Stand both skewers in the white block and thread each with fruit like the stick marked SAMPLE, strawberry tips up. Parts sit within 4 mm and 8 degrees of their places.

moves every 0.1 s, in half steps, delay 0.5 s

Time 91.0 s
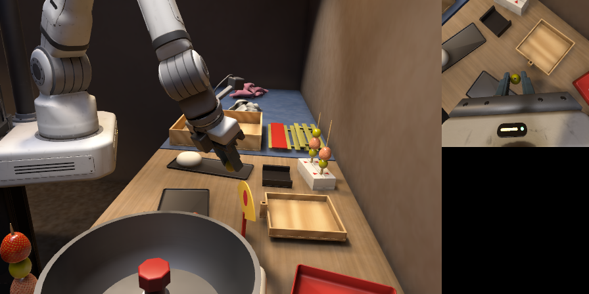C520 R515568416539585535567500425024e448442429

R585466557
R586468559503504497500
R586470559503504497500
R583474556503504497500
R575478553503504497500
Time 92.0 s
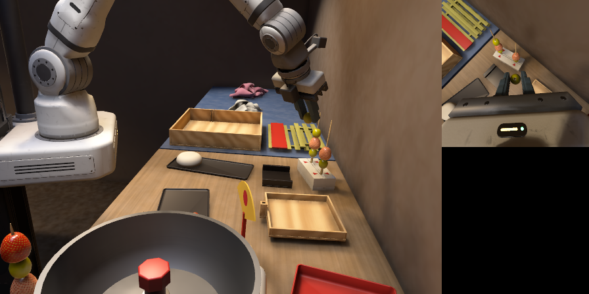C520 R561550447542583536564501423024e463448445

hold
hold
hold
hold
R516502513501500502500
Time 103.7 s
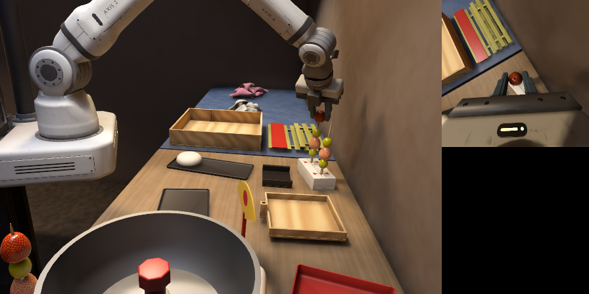C520 R573562478527583548585503447031e480462454

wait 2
R493500499499500498500
R488502498500500496500
R488502498
R491500499498500496500
R494500501
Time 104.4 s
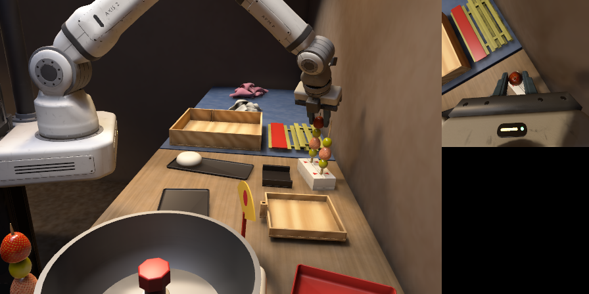C520 R573564478527583548585503447031e480462454

hold
hold
hold
hold
hold
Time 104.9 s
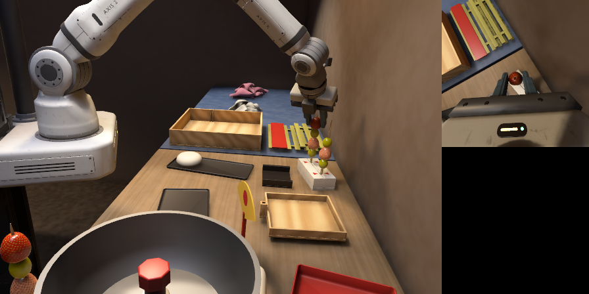C520 R571564478530583548585500447031e478460454

hold
R499500498502500499511
hold
hold
hold
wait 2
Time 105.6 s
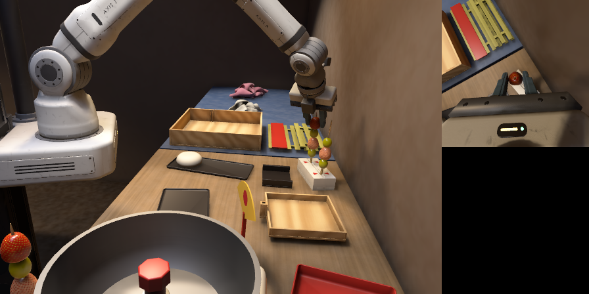C520 R571564478530583548585500447031e478460454

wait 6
R500500500500500500497
R500500500500500500496
hold
R500500500500500500497
hold
R500498500500500500497
hold
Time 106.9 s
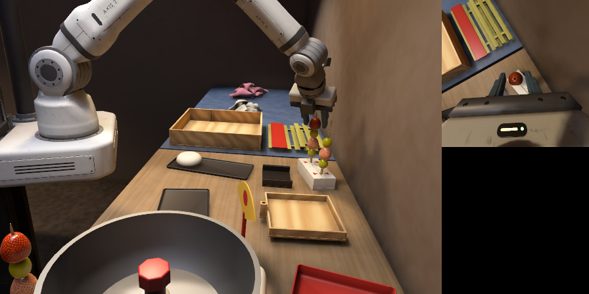C520 R571564478530582548585500447042e478460454

R498500501500500500497
R498500501
hold
R503500501499500503500
R509500501498500505500
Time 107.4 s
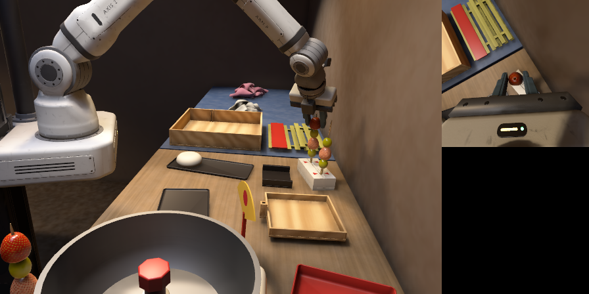C520 R571564478530582548585500447032e478460454

R513500499498500505500
R511500500500500504500
R509498501500500504500
R505500502
R501500502
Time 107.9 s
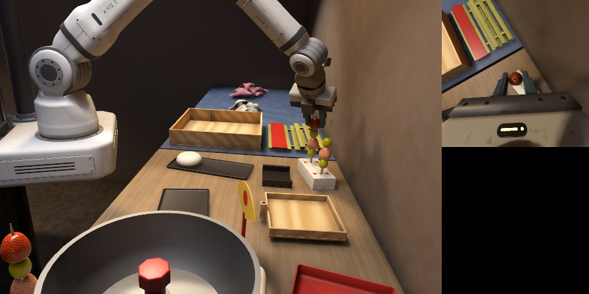C520 R571565478529583548585501447031e479461454

R491500499500500496500
R488498497501500493500
R488498498501502493500
R491500499
R494500501501500497500
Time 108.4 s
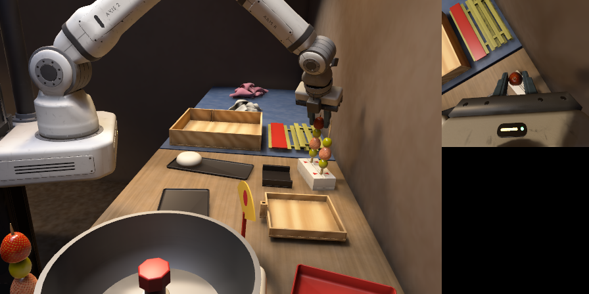C520 R573565478526584547585504447031e481463455

hold
hold
hold
hold
hold
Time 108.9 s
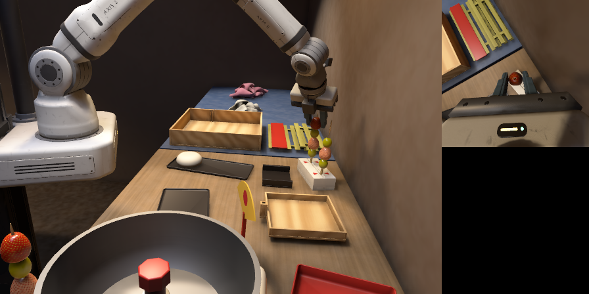C520 R571565478530583548584500446031e478460454

hold
R500500500500500500511
hold
hold
hold
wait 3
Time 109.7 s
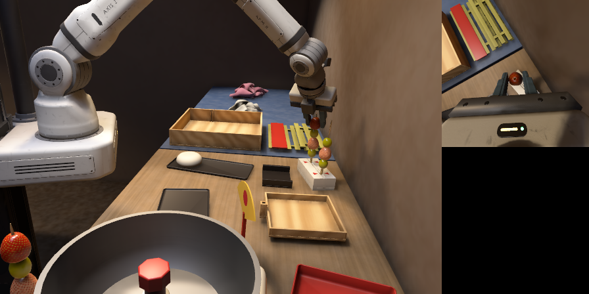C520 R571565478530582548584500446037e478460454

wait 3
R491484484
R479472466
R460470443498500501500
R446480430496500502500
R437494423497500503500
R430504423497498503500
R428512422497496503500
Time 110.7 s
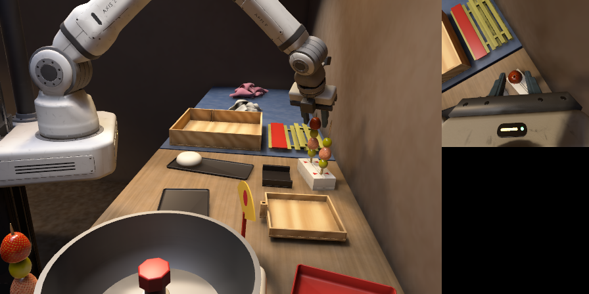C520 R569562474531582548584500446042e476458453

R428514422497498503500
R429516421497498503500
R428518424497498503500
R428520424497498503500
R428522424
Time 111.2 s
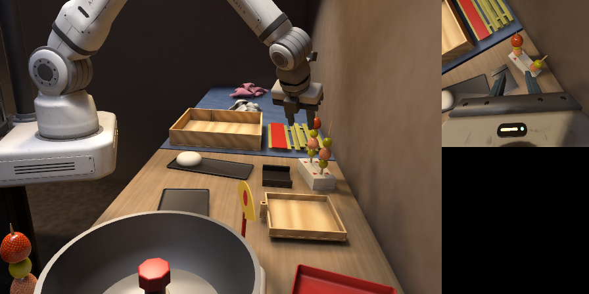C520 R551561454528584546585500447042e466450444

R429522426499500503500
R429522426
R429524426501502502500
R429526426
R429526426500502500500
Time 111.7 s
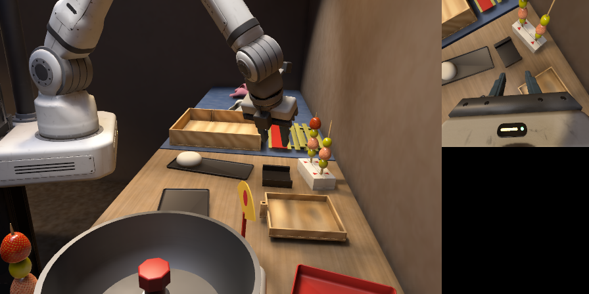C520 R532566433526585545586501448042e459447434

R430528428502504499500
R430528428502504499500
R430530428502504499500
R431532430501504497500
R431534430500504496500
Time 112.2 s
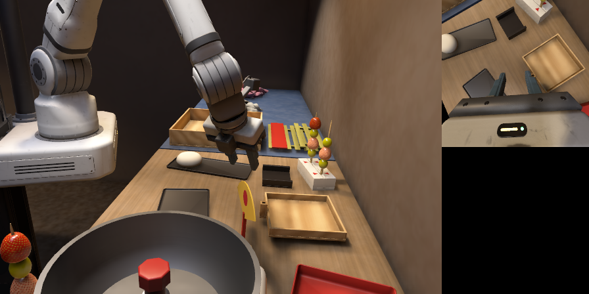C520 R513572413527585545585502447042e453448421

R435536434500502496500
R443538442501502497500
R460536463502500499500
R477532482502498499500
R491518493
